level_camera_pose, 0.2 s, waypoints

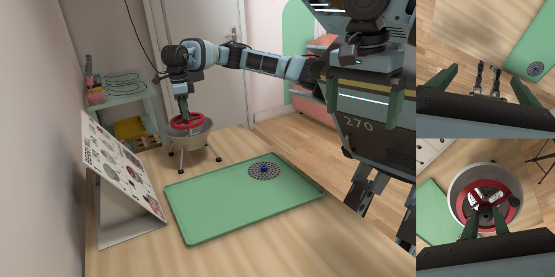R -136 394 1015, 0 100 1, -4 -1 100, 29. L 260 257 541, 0 100 0, -56 0 83, 110. Base. Camera 1442, -6 45 89, 99 14 0
R466598504500600501496499600029 L565564385500600500444500583110 B500500500

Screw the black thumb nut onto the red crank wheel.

R466599504501600500544499590000
